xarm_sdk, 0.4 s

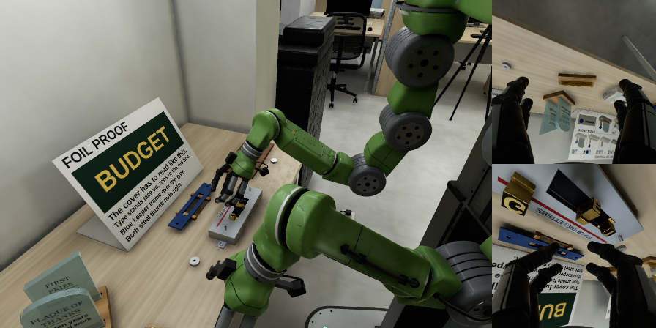R 531 -177 900, 54 25 -81, -37 93 3, 39, tips 19 -28 147, 18 28 147, -18 27 146, -18 -27 147. L 482 227 985, 47 4 -88, -7 100 0, 126, tips 18 74 147, 18 -74 147, -18 -74 147, -18 74 147. Base. Camera 415 487 1478, 5 -82 -57, -100 -6 -1
right.set_servo_cartesian([530.8, -176.8, 900.3, 177.6, 36.3, -159.5])
right.set_gripper_position(265)
right.move_thumb(18.5, -27.6, 147.0)
right.move_index(18.4, 27.7, 146.7)
right.move_middle(-18.4, 27.1, 146.4)
right.move_ring(-18.4, -27.4, 146.7)
left.set_servo_cartesian([481.6, 227.0, 985.5, 179.8, 28.0, -176.1])
left.set_gripper_position(850)
left.move_thumb(18.4, 74.0, 146.6)
left.move_index(18.4, -74.0, 146.6)
left.move_middle(-18.4, -74.0, 146.6)
left.move_ring(-18.4, 74.0, 146.6)
base.move(0.0, 0.0, 0.0)

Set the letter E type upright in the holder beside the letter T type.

right.set_servo_cartesian([490.3, -171.8, 900.4, 180.0, 41.2, -193.8])
right.set_gripper_position(264)
right.move_thumb(18.5, -28.1, 147.0)
right.move_index(18.4, 27.5, 146.7)
right.move_ring(-18.4, -27.7, 146.6)
left.set_servo_cartesian([480.1, 227.5, 986.1, 179.9, 28.1, -176.1])
left.move_middle(-18.4, -74.1, 146.5)
left.move_ring(-18.4, 74.1, 146.5)
base.move(0.0, 0.1, 0.0)
